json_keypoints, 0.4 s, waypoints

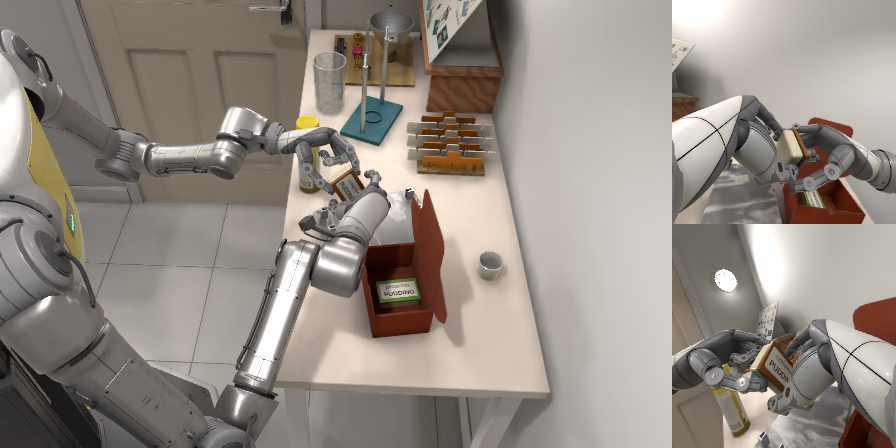R 619 -25 188, 10 89 -44, 91 10 40, 47, tips 11 7 134, 16 95 135, 7 47 80, -11 43 71. L 609 -10 209, 28 -85 -46, -91 -8 -40, 29, tips 13 -18 134, 16 -77 135, 7 -49 68, -11 -47 60. Base. Camera 262 -780 1011, 27 61 -74, 92 -39 0
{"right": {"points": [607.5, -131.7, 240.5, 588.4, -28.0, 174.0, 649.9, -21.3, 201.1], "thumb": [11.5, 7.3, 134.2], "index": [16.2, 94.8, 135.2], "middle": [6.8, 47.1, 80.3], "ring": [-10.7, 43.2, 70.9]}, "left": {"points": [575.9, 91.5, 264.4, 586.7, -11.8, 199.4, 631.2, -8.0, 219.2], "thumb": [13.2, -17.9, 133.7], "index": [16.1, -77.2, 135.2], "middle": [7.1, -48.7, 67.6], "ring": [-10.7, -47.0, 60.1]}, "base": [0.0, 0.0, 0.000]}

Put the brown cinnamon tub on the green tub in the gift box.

{"right": {"points": [607.5, -131.5, 240.6, 591.1, -27.5, 175.3, 647.3, -21.4, 200.1], "thumb": [12.5, 10.2, 134.0], "index": [16.2, 88.8, 135.2], "middle": [6.8, 46.5, 80.2], "ring": [-10.7, 43.2, 70.8]}, "left": {"points": [575.8, 91.1, 264.6, 593.8, -11.6, 202.9, 624.0, -9.1, 216.3], "thumb": [13.2, -32.9, 131.7], "index": [18.1, -62.9, 132.2], "middle": [7.1, -48.2, 67.3], "ring": [-10.7, -47.0, 60.2]}, "base": [0.0, -0.3, 0.000]}
